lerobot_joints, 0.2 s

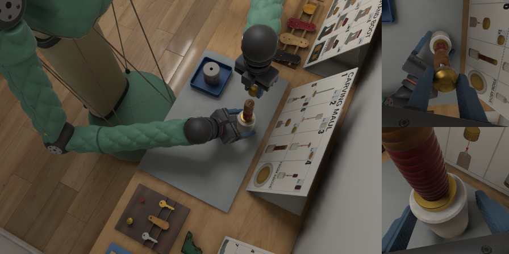R joints 2 18 -19 111 -136 57 -30, 691 -73 59, 52 64 -57, 77 -63 0, 80. L joints 60 22 -65 108 -117 104 151, 694 -56 278, 5 -6 -100, 97 -25 7, 31. Torso joints 858. Camera 808 -527 1213, -23 29 -93, 89 45 -8
{"right_j1.pos": 2.5, "right_j2.pos": 18.3, "right_j3.pos": -19.2, "right_j4.pos": 111.5, "right_j5.pos": -135.9, "right_j6.pos": 56.6, "right_j7.pos": -29.9, "right_grip.pos": 72, "left_j1.pos": 60.0, "left_j2.pos": 21.9, "left_j3.pos": -65.4, "left_j4.pos": 108.0, "left_j5.pos": -116.5, "left_j6.pos": 104.4, "left_j7.pos": 150.8, "left_grip.pos": 28, "t1.pos": 857.6}

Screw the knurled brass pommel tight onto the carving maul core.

{"right_j1.pos": 2.6, "right_j2.pos": 18.1, "right_j3.pos": -19.4, "right_j4.pos": 110.9, "right_j5.pos": -135.9, "right_j6.pos": 56.3, "right_j7.pos": -30.2, "right_grip.pos": 36, "left_j1.pos": 61.8, "left_j2.pos": 20.4, "left_j3.pos": -69.3, "left_j4.pos": 105.0, "left_j5.pos": -114.4, "left_j6.pos": 104.9, "left_j7.pos": 153.2, "left_grip.pos": 0, "t1.pos": 857.1}
